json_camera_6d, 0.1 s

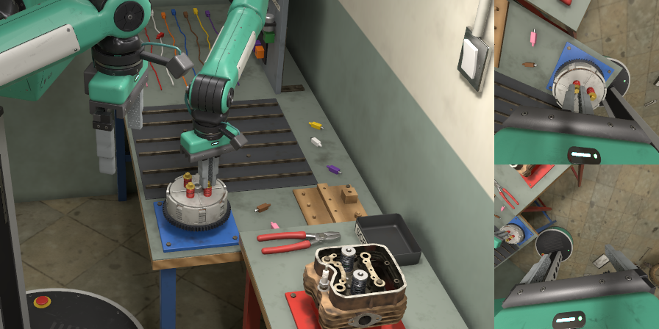R -177 -32 1162, -6 83 56, -20 54 -82, 110. L -83 33 1740, -6 83 56, -86 25 -45, 9. Base. Camera 1138, 5 -83 -56
{"right": {"position": [-0.177, -0.032, 1.162], "rotation": [0.978, 0.157, -0.134, -0.199, 0.543, -0.816], "gripper": 0.110}, "left": {"position": [-0.083, 0.033, 1.740], "rotation": [0.515, 0.501, -0.695, -0.855, 0.249, -0.455], "gripper": 0.009}, "base": [0.000, 0.000, 0.000]}

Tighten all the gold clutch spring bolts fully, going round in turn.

{"right": {"position": [-0.176, -0.031, 1.162], "rotation": [0.978, 0.159, -0.133, -0.199, 0.543, -0.816], "gripper": 0.110}, "left": {"position": [-0.084, 0.044, 1.748], "rotation": [0.036, 0.561, -0.827, -0.998, -0.028, -0.063], "gripper": 0.000}, "base": [0.000, 0.000, 0.000]}
